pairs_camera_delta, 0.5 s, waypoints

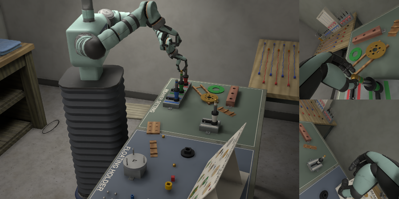R 98 -238 1564, 4 87 49, 100 1 -10, 14, tips 14 21 91, 14 58 92, 5 36 62. L 197 -182 2097, 3 88 48, -94 19 -29, 15, tips 13 -26 104, 20 -53 106, 5 -53 106. Base. Camera 1952, -3 -87 -49

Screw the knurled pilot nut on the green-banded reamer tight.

R: position x=+0 y=+1 z=-1 rotation rx=+0.1 ry=+0.0 rz=+0.0 grip=+1 thumb thumb_x=+0 thumb_y=-1 thumb_z=+0 index index_x=+0 index_y=+0 index_z=+0 middle middle_x=+0 middle_y=+0 middle_z=+0 | L: position x=+1 y=+2 z=+0 rotation rx=+0.9 ry=-0.1 rz=-0.4 grip=-15 thumb thumb_x=+0 thumb_y=-6 thumb_z=-1 index index_x=-1 index_y=+7 index_z=-1 middle middle_x=+0 middle_y=+7 middle_z=+0 | base forward=+0 left=+0 turn_left=+0.0
